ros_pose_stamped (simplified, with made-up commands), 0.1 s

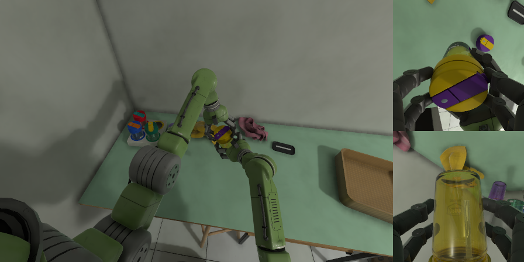R 612 -53 216, 79 38 -48, -58 73 -37, 56, tips 19 -36 146, 18 36 146, -18 36 146, -18 -36 146. L 601 -29 279, 1 -35 -94, 9 -93 34, 61, tips 19 38 146, 18 -39 146, -18 -37 146, -18 37 146. Base. Camera 114 11 804, 68 10 -73, 14 -99 0
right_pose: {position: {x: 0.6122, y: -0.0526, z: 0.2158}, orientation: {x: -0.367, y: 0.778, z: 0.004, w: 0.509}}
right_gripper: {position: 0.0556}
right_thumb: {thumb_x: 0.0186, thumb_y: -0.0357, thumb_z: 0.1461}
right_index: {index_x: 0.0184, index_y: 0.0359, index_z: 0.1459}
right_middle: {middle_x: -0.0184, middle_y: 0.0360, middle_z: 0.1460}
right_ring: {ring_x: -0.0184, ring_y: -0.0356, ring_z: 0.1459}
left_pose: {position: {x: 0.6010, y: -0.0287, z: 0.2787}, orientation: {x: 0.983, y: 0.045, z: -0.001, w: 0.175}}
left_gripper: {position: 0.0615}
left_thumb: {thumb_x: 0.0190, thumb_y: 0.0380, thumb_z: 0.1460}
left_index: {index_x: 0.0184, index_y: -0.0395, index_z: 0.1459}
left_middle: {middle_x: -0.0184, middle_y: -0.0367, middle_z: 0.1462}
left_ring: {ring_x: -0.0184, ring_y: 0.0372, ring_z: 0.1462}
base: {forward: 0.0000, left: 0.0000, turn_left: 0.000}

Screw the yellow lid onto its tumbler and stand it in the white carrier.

right_pose: {position: {x: 0.6117, y: -0.0527, z: 0.2163}, orientation: {x: -0.368, y: 0.778, z: 0.004, w: 0.510}}
right_gripper: {position: 0.0411}
right_thumb: {thumb_x: 0.0185, thumb_y: 0.0012, thumb_z: 0.1320}
right_index: {index_x: 0.0184, index_y: -0.0177, index_z: 0.1194}
right_middle: {middle_x: -0.0184, middle_y: -0.0171, middle_z: 0.1195}
right_ring: {ring_x: -0.0184, ring_y: 0.0174, ring_z: 0.1196}
left_pose: {position: {x: 0.6015, y: -0.0312, z: 0.2740}, orientation: {x: 0.983, y: 0.045, z: -0.001, w: 0.177}}
left_gripper: {position: 0.0468}
left_thumb: {thumb_x: 0.0179, thumb_y: 0.0010, thumb_z: 0.1333}
left_index: {index_x: 0.0214, index_y: 0.0155, index_z: 0.1218}
left_middle: {middle_x: -0.0154, middle_y: 0.0142, middle_z: 0.1242}
left_ring: {ring_x: -0.0154, ring_y: -0.0138, ring_z: 0.1232}
base: {forward: 0.0000, left: -0.0001, turn_left: 0.000}
